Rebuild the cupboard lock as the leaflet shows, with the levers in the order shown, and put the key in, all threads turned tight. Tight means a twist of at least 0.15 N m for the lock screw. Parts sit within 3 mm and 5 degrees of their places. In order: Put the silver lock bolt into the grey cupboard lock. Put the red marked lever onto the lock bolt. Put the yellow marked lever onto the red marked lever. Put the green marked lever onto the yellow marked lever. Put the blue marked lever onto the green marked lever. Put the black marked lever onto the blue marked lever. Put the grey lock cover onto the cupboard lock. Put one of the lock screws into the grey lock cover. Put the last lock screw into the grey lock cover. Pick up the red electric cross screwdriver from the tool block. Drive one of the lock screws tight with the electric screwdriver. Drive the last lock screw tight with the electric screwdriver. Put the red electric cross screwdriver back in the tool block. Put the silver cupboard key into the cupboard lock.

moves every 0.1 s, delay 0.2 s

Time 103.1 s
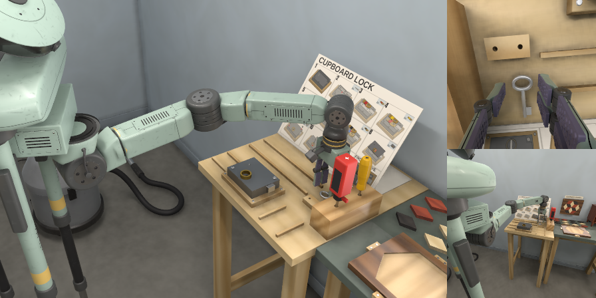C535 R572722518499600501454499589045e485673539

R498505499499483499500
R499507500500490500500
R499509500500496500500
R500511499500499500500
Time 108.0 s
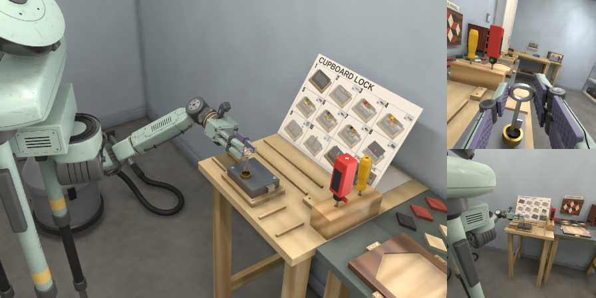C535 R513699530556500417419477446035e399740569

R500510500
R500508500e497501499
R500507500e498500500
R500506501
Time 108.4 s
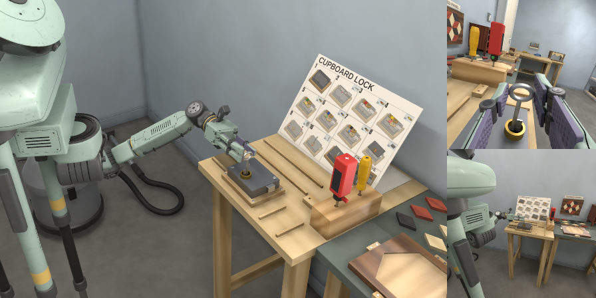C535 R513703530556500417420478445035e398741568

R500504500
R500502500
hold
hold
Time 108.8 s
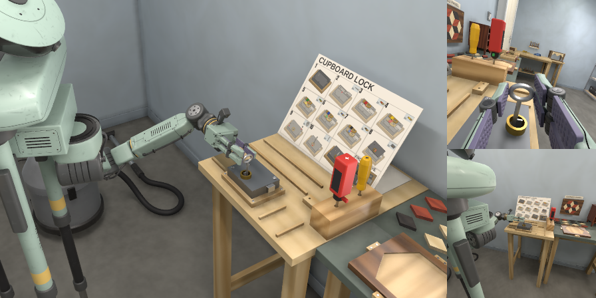C535 R513705530556501417420478445035e397742567

R500505500
R500509500
R500511500
R500510500
R500508500
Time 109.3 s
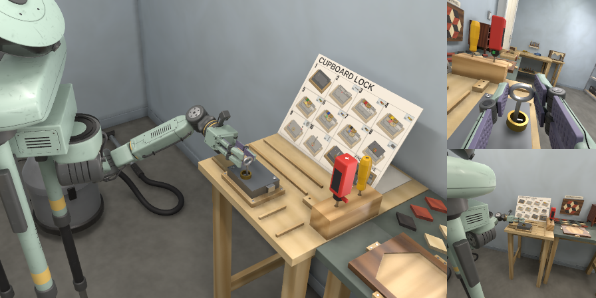C535 R513708530556500417420478445035e397744566

R500506500
hold
R500501500
hold
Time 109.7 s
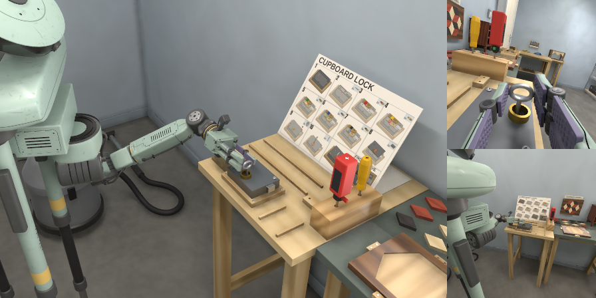C535 R513710530556500417419478445035e397745565

hold
R500501500500500500511
hold
hold
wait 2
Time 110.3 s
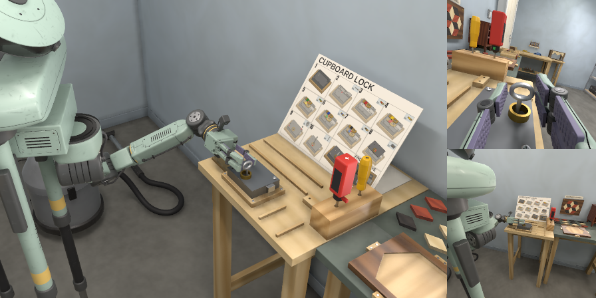C535 R513711530556500417419478445046e397745565

hold
R494499510
R487497519
R482487527
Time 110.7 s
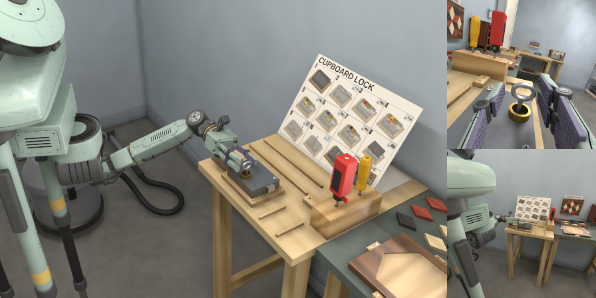C535 R513711531556500417419478445046e396745565

R481475527
R484465523
R488462516
R492466511
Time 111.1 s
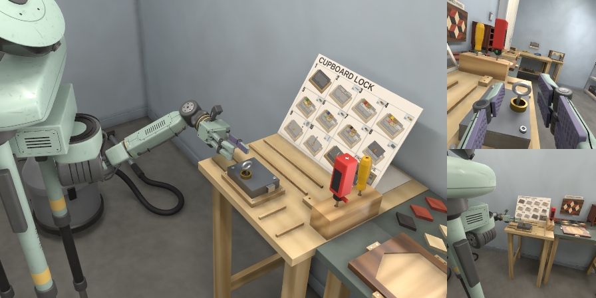C535 R506703541557500418420478445046e392740568

R495476507
R498487504
hold
R500499500500500500500
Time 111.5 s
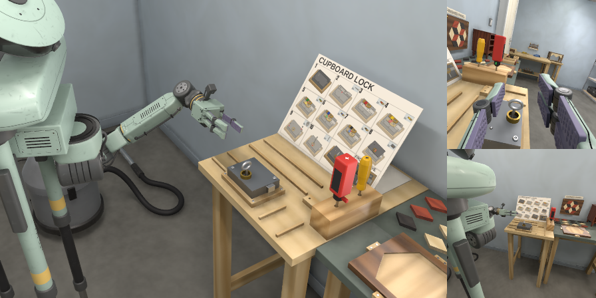C535 R502690546556501417420478445046e393734572

hold
R500502499
R502511495502500497500
R504522491505499493500e499515490
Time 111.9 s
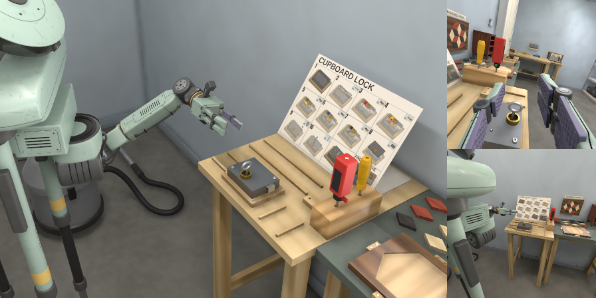C535 R502690546556501417420478445046e393734572

R506533487507499490500e499523483
R508540483509498488500e500529478
R511538479509498488500
R513529478507499491500
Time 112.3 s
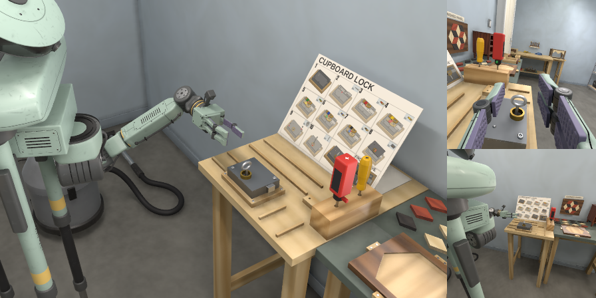C535 R504701542557501418419491443046e392743566

R513517479504500495500
R512507482
R511502485
R508501489
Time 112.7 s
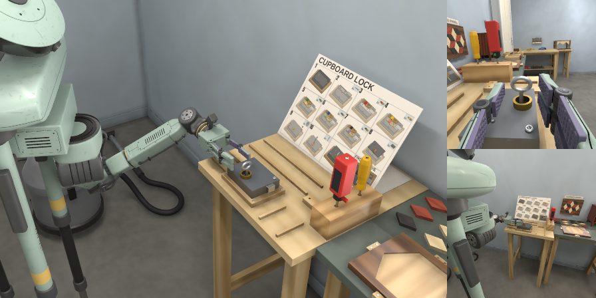C535 R510711533559500419419505441046e395750560

R504500494
hold
hold
hold
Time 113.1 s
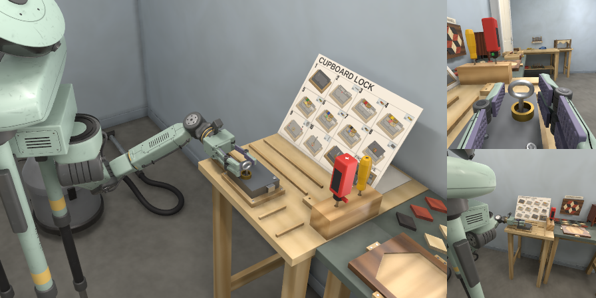C535 R512712529559501419419505441046e397750560

R500500500501500500485
hold
R500500500500500500500
hold
hold
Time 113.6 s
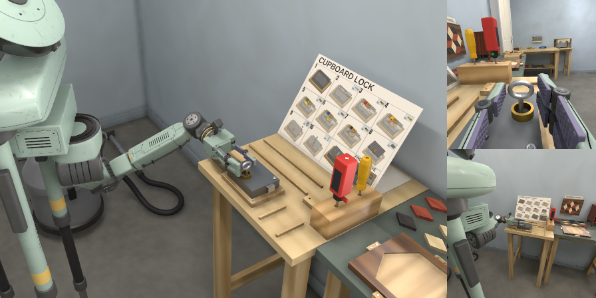C535 R512712529559501419419506441036e397750561

hold
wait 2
R501500501499502502500
R502500502498504503500
R502500502498504504500
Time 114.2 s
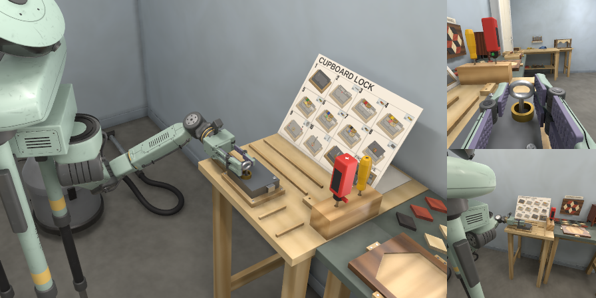C535 R512712529559501419419505442035e397750561

R502500501498503503500
R501500500498502502500
hold
hold
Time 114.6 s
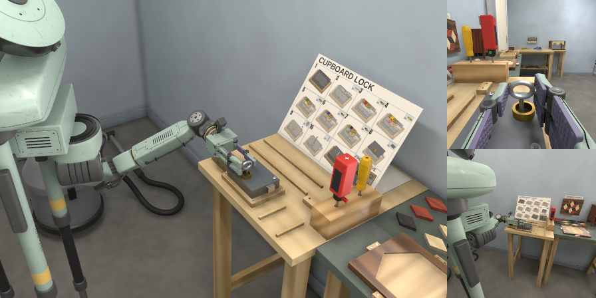C535 R513712529554501416416499446035e400748563

hold
R500500500500500500511
hold
hold
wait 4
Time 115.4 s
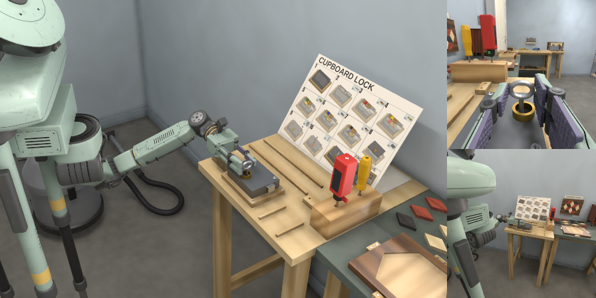C535 R513712529554501416416499446035e400748563

hold
hold
hold
hold
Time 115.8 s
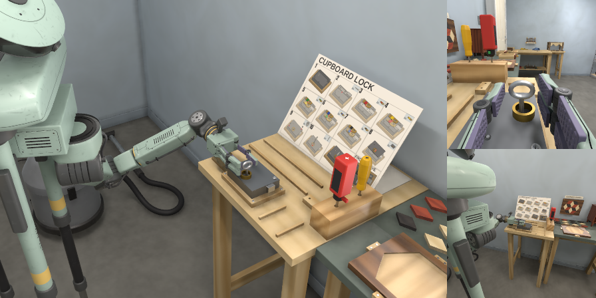C535 R513712529554501416416499446046e400748563

hold
hold
R493500510
R487497520
